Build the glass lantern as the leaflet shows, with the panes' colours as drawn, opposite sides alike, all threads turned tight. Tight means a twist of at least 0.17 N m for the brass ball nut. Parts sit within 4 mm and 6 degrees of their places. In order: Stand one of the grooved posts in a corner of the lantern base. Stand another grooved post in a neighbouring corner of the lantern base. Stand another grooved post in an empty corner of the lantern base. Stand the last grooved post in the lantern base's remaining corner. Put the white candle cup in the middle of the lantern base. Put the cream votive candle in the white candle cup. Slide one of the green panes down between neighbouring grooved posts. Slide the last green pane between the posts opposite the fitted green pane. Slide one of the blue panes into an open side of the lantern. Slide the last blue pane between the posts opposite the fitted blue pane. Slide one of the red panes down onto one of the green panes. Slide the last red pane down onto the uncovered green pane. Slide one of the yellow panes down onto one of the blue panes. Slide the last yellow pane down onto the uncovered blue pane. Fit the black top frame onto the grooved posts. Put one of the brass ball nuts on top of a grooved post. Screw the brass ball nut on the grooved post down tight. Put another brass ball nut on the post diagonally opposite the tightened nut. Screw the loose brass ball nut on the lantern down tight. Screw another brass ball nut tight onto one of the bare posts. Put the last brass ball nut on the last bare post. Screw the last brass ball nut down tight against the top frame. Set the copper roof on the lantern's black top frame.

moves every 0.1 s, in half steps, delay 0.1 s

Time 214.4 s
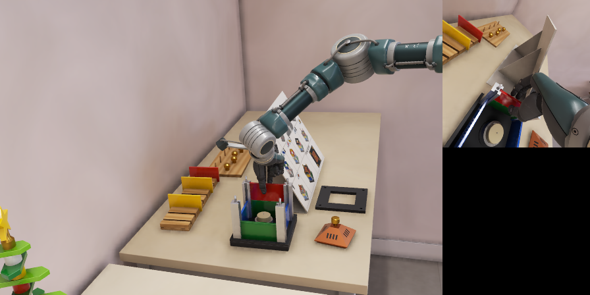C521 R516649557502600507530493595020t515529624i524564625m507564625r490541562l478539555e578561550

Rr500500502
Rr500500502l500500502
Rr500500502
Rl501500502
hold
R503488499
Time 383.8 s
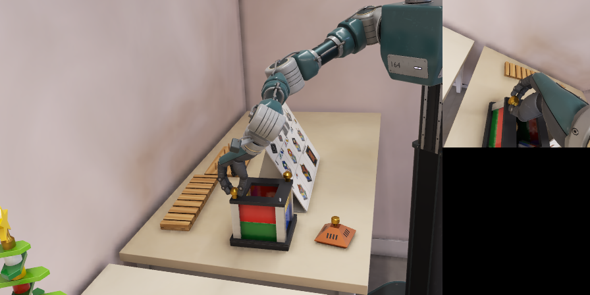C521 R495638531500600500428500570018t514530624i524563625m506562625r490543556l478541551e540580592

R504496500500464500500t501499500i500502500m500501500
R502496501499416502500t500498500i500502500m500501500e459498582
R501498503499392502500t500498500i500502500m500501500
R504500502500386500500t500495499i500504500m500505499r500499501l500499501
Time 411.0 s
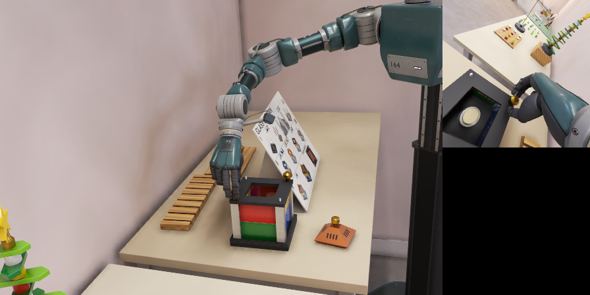C521 R494638531500600500487500401023t515528625i524566626m507566626r491540566l479539560e528574629

R503500499500428500500t500505500i500499500m500499499
R503500499499422502500t500505498i499497499m500496498r500500499
R504500500499418502500t501513496i499493498m499492497r500500497l500500498
R505500498500434500500t501520493i498488497m499489496
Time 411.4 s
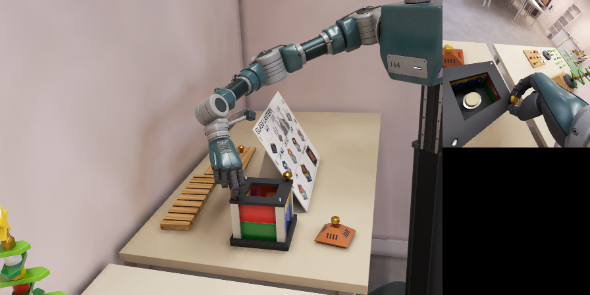C521 R494638531500600500535500406019t516530624i524565625m507564625r491540566l479539560e529577621

R507498499500466500500t501521492i498488496m499489495r500500497l500500497
R506498501t501522492m500490496r500500497
Rt501523492l501500498
Ri499490497r499500497l501501498
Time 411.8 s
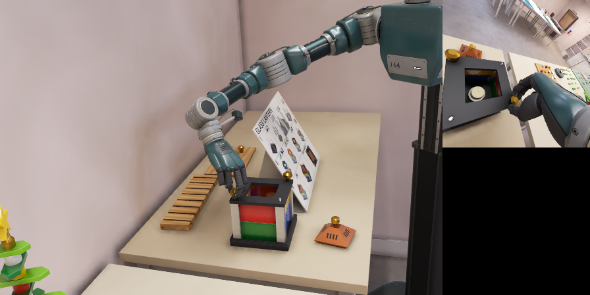C521 R494638531501600499555499416017t515531624i523563625m506562625r491540562l479540556e531577610

R504498500502520501500l500501498
R502498501502554501500r500500497l500500498
R502498501501578503500r500501497l500500498
R504498502499580502500
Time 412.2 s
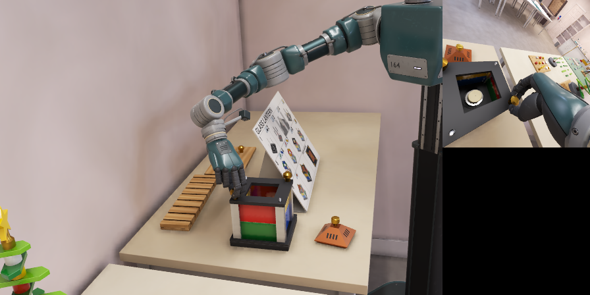C521 R494638531500600501525501403017t515531624i524562625m506563625r490540558l479540553e529578621

R503498499500576500500l500501498
R503498499500574500500
R503498499499572502500r500501499
R502498501499570502500e499494515
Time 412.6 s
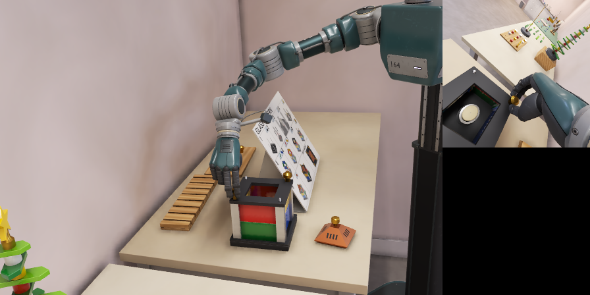C521 R494638531500600501471500404017t514531624i524562625m506563625r490541557l478541552e528575631

R502498501500572500500
R502498501501578498500r499501499l500501499
R503498499500586500500
R503498499500594500500
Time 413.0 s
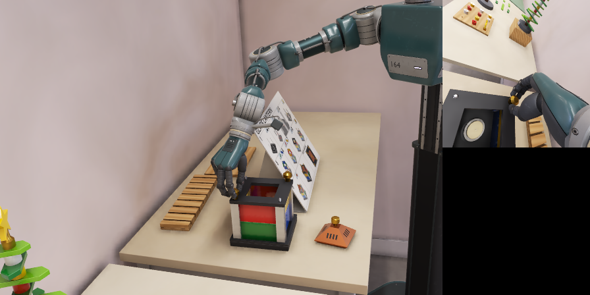C521 R494638531501600501430501429017t515531624i524563625m506563625r490542556l478542551e528575630

R503498499500604500500e511516431
R503498499500612500500
R503498499500614500500
R503498499501616498500t503522492i498489496r500501500e534510387
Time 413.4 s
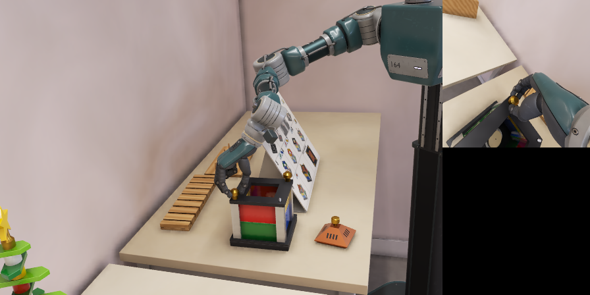C521 R495638531500600499400500508017t514531624i524562625m506563625r489542556l478542551e532581612

R501498498503616499500
R503498499503604499500t502516495i498493497m500493497
R504498500500564500500t501505499i499499500m500498500r500499500
R504498500500516500500t501500500i500501500m500501500
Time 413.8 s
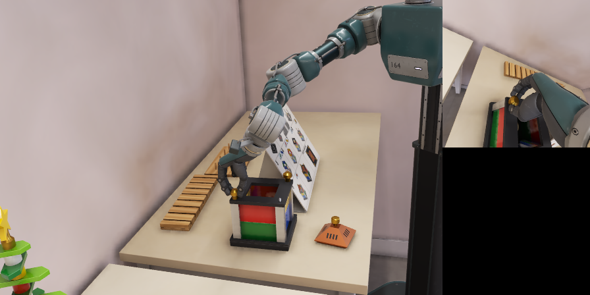C521 R494638531500600500427500569017t514531624i524563625m506563625r490543556l478542551e539581594

R504498502500456500500t501499500i500501500m500501500e479498541
R502498501500412500500t500498500i500502500m500502500
R503500504500392500500t500498500i500502500m500502500
R503500504500386500500t500496500i500505500m500504500r500500502l500499501e461490608
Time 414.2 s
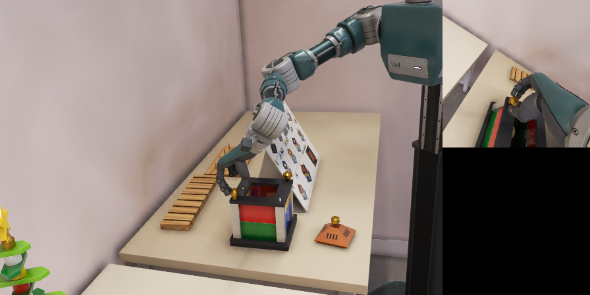C521 R494638531500600500404500527023t515527624i524565625m506566626r490542556l478542551e534581607

R504500502500384500500t500496500r500499504l500499503
R503498499499384502500r500498507l501498506
R505498498497390501500t500499500l501499503e485482580
R504498500498398499500r500500504l500500502e487470559
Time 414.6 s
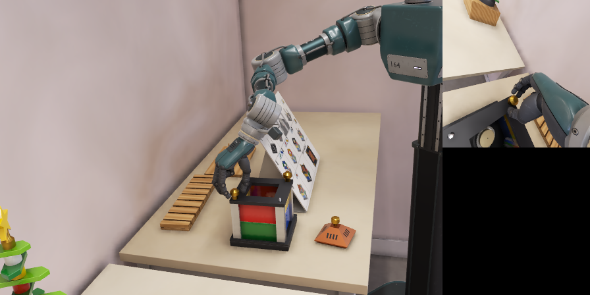C521 R494638532500600501415501447030t515524624i524569625m506569626r490540562l478540556e529577626

R503496499498410499500r500500502l500500502
R501496498497422501500r500500502
R501496498497428501500r500500502
R501496498497430501500t500505500i500496500m500495500l501499502
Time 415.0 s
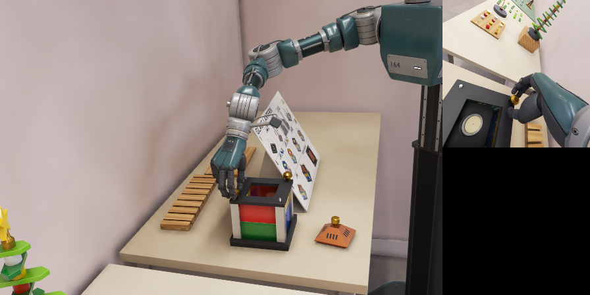C521 R495638532500600501454501411031t515524624i524569625m506569626r490540565l478540557e528574631

R501498498497430501500m500494500l501499502
R501500498498430499500t500505500i500495500m500494500
R503498499500430500500t500505500i499495500m500499499
R504500500499424502500t500504500i499500500
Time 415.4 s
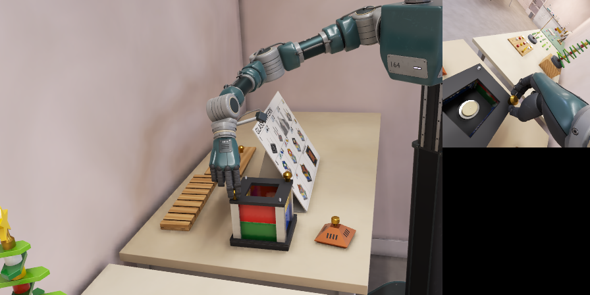C521 R494638531501600500510500401020t515529625i524565626m506564626r490540566l479539559e529577625

R503500499499418502500t500503499i499498499m500496499
R503500499500428500500t501511496i499493498m500491498r500500498l500500498
R505498498500458500500t502519493i499489497m499488496r500500497
Rt501522492i499489496m499489495r500500497l501500497
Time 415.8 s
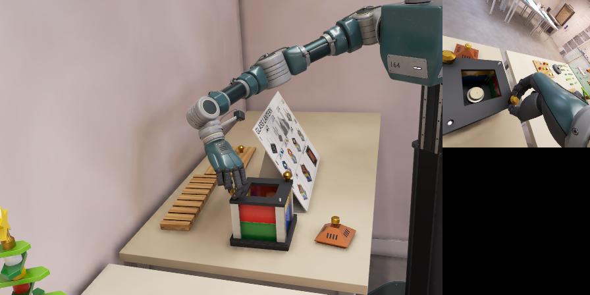C521 R494638531501600500554499416017t516530624i524563625m506561625r490540564l479539558e532577609

Rt501523492i499490497m500491496r500500497
Rr500500497l501501498
R504498500502514501500m500490496r500500497l500500498e497496514
R506498501502544501500r500500497l500500498
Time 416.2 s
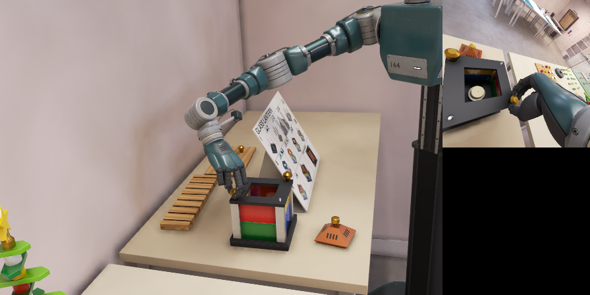C521 R494638531501600500552500415017t515531624i524563625m506562625r490540561l479540555e531577611

R505496503502572501500
R505496503500580500500r500501497l500501498
R506496501497576501500e487484559
R504496500499570502500
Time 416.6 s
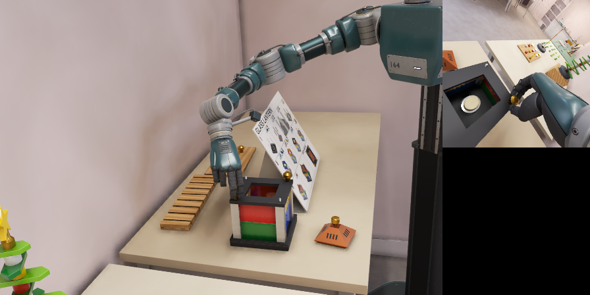C521 R494638531500600500501500400017t513531624i524563625m506563625r490541557l479540552e528576627

R504496500500570500500m500488495r500501499l500501499
R505496498500570500500e497488514
R505498498500570500500
R504498500500572500500t506521493r499501499l500501499
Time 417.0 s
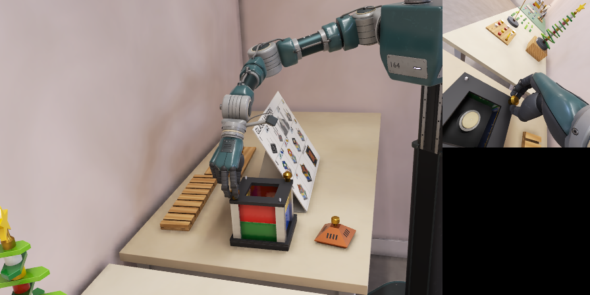C521 R494639531500600500453500412017t512531624i524563625m507563626r490542557l478541551e527573631

R505498498500580500500
R504498497500590500500
R504498497500600500500e508516437
R504498497503610499500t508521493r500501500
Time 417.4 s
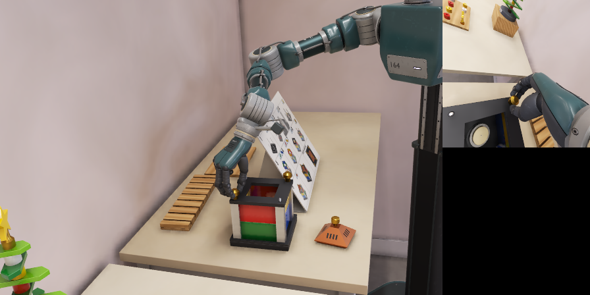C521 R494638531501600499410500457016t511532624i525562625m507563626r490542556l478542551e528576624

R502498496503616499500
R500498496502616501500e532514388
R501496494502614501500t512521493i497490497
R502496492502612501500t513521493m499492497
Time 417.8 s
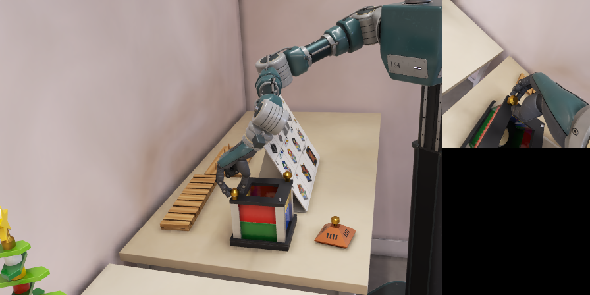C521 R494638532501600500408501538012t508532623i524562625m507558624r490543556l478542551e534579604

R503496490502588501500t508511497i499495498m500498499
R501496489502546501500t502498501i501501500m500503501
Rt503496501i501501500m501503501
R500496496499504502500t503496501i500501500m500502500
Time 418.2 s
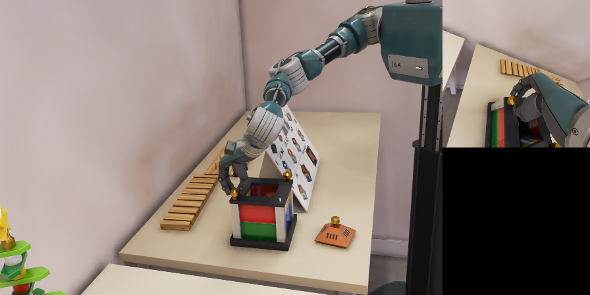C521 R495638531500600501430500572016t506531623i525564625m506561625r490543556l478542551e540579591

R504496497499482502500t503497500i500502500m500501500
R505496498500446500500t502498500i500503500m500501499e469496554
R504498500500420500500t503495500i500505500m500505499r500498503l500498503
R504496502499410502500t504496501i499503500m500505499r500497504l500499503
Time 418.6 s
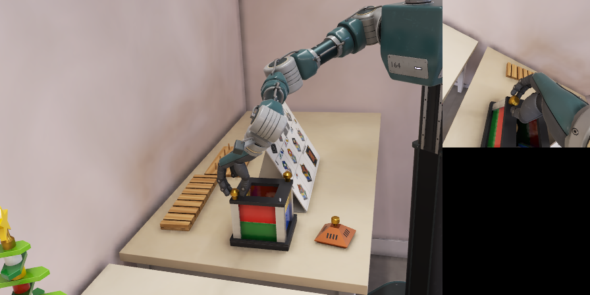C521 R494638531500600500411500545024t509527623i525567625m507566625r490542557l478541551e535579601

R504498502500410500500t506504501i499496500m500501500r500498509l501498508
R502498501500410500500t504505501i499496500m500502501e473486581
R502500501500430500500t502505500i500496500
R502498501t501500500i500496500
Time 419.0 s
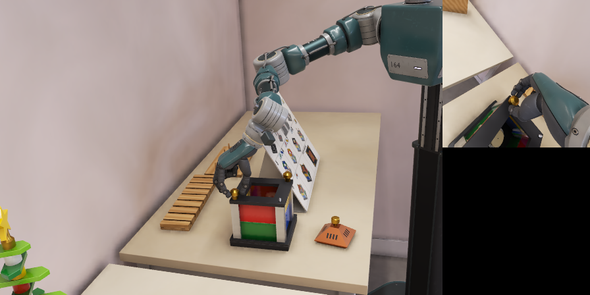C521 R495638531500600501401500485023t515529625i524565625m507570625r490540565l479539559e530577617

Rt501505499i500498500m500498500
Rt501514496i499494498m500493498r500500498l500500498
Rt502522493i498491497m499490497r500500497
R502498501497502501500t503522492i498490496m499491496l501500497
